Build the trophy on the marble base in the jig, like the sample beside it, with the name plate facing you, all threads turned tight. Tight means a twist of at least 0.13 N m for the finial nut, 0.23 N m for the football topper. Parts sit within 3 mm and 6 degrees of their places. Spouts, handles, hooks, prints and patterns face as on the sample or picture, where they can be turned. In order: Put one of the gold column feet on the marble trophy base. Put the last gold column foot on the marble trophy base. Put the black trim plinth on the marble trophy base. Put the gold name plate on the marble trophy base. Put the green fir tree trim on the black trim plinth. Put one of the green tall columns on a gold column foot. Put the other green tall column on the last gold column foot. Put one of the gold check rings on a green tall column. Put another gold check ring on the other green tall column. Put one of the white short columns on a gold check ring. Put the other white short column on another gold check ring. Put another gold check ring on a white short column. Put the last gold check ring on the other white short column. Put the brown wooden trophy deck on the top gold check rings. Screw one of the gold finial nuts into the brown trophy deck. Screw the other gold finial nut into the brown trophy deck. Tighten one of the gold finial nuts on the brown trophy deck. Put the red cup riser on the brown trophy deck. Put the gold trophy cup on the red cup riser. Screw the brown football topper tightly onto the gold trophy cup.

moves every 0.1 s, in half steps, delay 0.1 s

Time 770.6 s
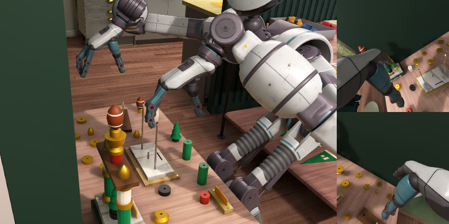C529 R447619533500600500408500461119t521486652i530630654m506630655e466601653 L512612443500600499592501540119t522514652i530370654m506370654e622612399

hold
R500494500e499512494 L500494500
R500480500e499526483 L502480501e488504504
R500464500e500528474 L502464501e481500507
R500450500e503518471 L500452500499500502500e478490507
R502442501e502508468 L500442500e476480508
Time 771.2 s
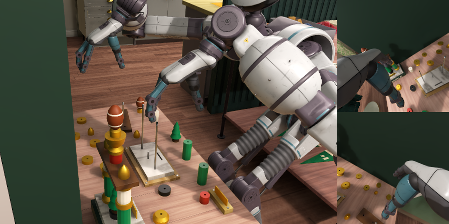C529 R447614533500600500408500461119t521486652i530630654m506630655e466604650 L512607443499600500592501540119t522514652i530370654m506370654e620612399

R503442499501500503500e504500469 L500442500e476476508
R500450500e505492474 L500450500e483472508
R498456499e505490477 L500454500e487470506
R498460499e505492477 L497458501e488472507
R500462500501500498500e507496476 L497460501e488474507
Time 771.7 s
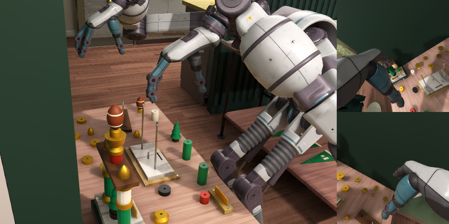C529 R447600533499600500408499461119t521486652i530630654m506630655e467604643 L512593443499600499592501540119t522514652i530370654m506370654e616605401

R500468500e508500477 L498470499e493478507
Re509514475 L500482500501500498500e496488507
R498498499e508520481 L500496500e495500504
Re503516488
hold
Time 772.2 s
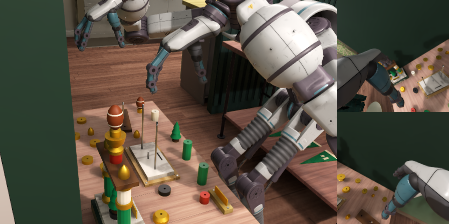C529 R447595533500600500408500461119t521486652i530630654m506630655e469606637 L512588443500600500592500540119t522514652i530370654m506370654e614601403

hold
hold
B496502501
B485507502
B470514504
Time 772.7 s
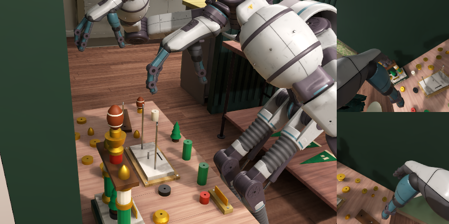C529 R448596532500600500408500461119t521486652i530630654m506630655e469607637 L513588443500600500592500540119t522514652i530370654m506370654e614601403

B458520506
B451522508
B452522507
B461518506
B476511503
